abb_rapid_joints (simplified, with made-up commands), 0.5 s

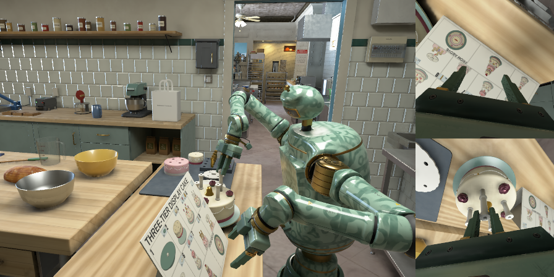R joints 141 24 -109 123 120 -70 80, 424 -25 200, 31 20 -93, -57 82 -1, 22. L joints 107 108 -91 131 115 -70 49, 400 401 134, 51 -28 -81, -3 94 -34, 80. Torso joints 259. Base. Camera 473 1105 637, 1 -97 -26, -100 -1 1
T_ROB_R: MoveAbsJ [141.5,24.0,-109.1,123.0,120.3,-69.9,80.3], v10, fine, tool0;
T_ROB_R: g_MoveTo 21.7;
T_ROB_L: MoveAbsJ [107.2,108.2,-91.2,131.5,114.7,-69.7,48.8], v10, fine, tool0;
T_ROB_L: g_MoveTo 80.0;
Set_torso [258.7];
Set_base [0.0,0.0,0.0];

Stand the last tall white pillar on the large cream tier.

T_ROB_R: MoveAbsJ [139.2,23.2,-111.4,124.9,114.4,-67.3,83.0], v60, fine, tool0;
T_ROB_R: g_MoveTo 0.0;
T_ROB_L: MoveAbsJ [107.3,108.3,-91.0,131.5,114.9,-69.9,48.8], v10, fine, tool0;
Set_torso [257.9];
Set_base [0.0,0.1,0.0];
